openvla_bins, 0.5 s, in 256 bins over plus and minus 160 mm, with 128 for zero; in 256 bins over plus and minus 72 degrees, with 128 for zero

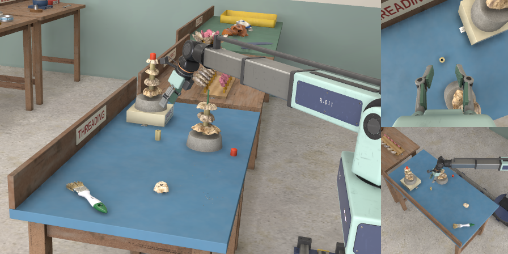R -82 -93 1967, -44 74 51, 52 -25 81, 50. Base. Camera 730, 7 -94 -33

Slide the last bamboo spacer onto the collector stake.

108 181 150 127 133 128 132 128 128 128
